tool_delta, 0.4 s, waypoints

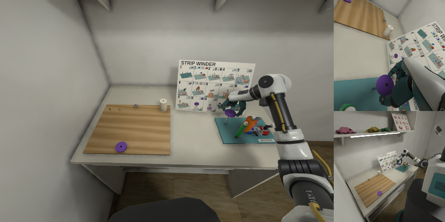R 327 482 459, 0 100 -1, -83 1 56, 36, tips 14 8 124, 15 74 126, 6 45 64, -10 42 57, -22 41 52. Base. Head -8 43. Camera 598, 0 72 69, 100 0 0

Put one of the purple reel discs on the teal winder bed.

R499500531500515501485t501508500i501492499m500500500r500500500l500500500 B500500500
